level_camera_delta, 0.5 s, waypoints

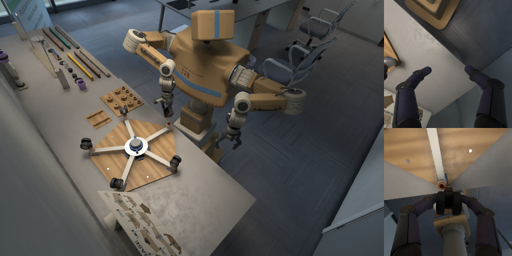R -70 915 878, 0 100 1, -55 -1 83, 40, tips 0 -26 145, 0 30 146. L 259 879 619, 0 100 0, 100 0 -2, 68, tips 0 42 146, 0 -42 147. Base. Camera 1067, 7 76 64, 100 -9 0

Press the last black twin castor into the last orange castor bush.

R517509489500479499485t500535483i500448470 L499500500500500500501t500501500i500500500 B500500500
